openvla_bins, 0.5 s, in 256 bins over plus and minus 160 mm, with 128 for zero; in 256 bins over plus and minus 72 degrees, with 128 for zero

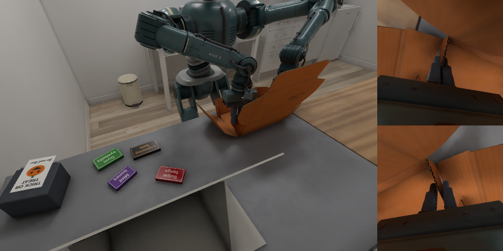R 180 -19 707, 1 83 56, -97 14 -19, 13. L 379 -83 772, 11 77 62, -81 44 -40, 2. Base. Camera 489, -5 -78 -63

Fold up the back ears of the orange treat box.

128 128 130 128 127 126 31 128 128 129 125 130 129 1 128 128 128
